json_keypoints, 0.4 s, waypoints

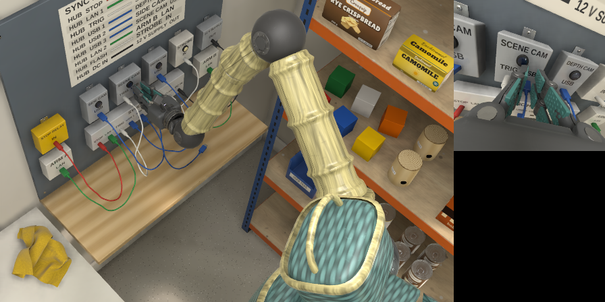R 861 -329 313, 96 -17 -21, -17 -99 2, 16. Base. Camera 41 466 1696, 30 -48 -82, -76 -65 11
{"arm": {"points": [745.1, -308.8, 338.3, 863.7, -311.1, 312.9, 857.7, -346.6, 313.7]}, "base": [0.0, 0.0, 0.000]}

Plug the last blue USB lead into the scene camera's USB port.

{"arm": {"points": [745.2, -309.3, 338.3, 865.0, -305.2, 313.3, 856.9, -353.6, 314.7]}, "base": [0.4, 0.0, 0.001]}
